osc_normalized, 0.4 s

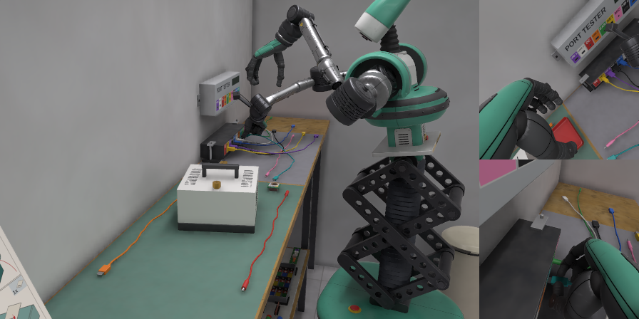R 595 30 29, 46 0 -89, 11 -99 5, 1, tips 17 35 107, 18 57 109, 6 45 63, -10 43 56, -22 42 51. L 373 332 308, 0 0 -100, -100 0 0, 61, tips 15 -9 125, 21 -85 126, 4 -85 125, -12 -86 122, -27 -87 110. Base. Camera -232 1736 538, 42 -85 -30, -89 -45 1

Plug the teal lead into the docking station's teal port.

[-0.155, -0.006, -0.015, 0.031, 0.008, 0.000, 1.00, 0.003, -0.015, 0.007, 0.000, 0.007, 0.006, 0.000, 0.000, 0.000, 0.000, 0.000, 0.000, 0.000, 0.000, 0.000, 0.000, 0.000, 0.000, 0.000, 0.000, 0.000, -0.27, 0.000, 0.000, 0.000, 0.000, 0.000, 0.000, 0.000, 0.000, 0.000, 0.000, 0.000, 0.000, 0.000, 0.000, 0.000, 0.000, 0.000, 0.000]
